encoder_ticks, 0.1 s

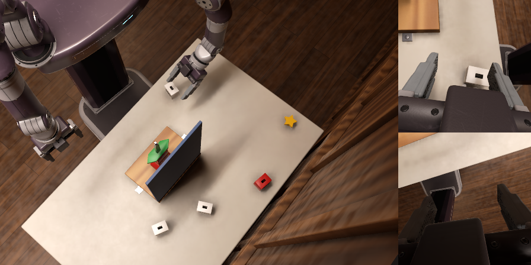R joints 28 8 37 121 1 15 -29, 290 -308 356, 0 1 -100, 0 -100 -1, 94. L joints 18 61 63 60 -110 -43 -5, 301 117 116, -7 -69 -72, -99 10 0, 77. Torso joints 903. Base. Camera 775 -249 1487, -21 21 -96, 69 72 1
2364,2134,2473,3420,2063,2214,1718,94,2251,2738,2761,2735,794,1563,1992,77,903,0,0,2048

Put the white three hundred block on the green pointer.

2363,2134,2473,3420,2060,2213,1720,94,2331,2831,2723,2692,700,1570,1982,77,903,0,0,2048
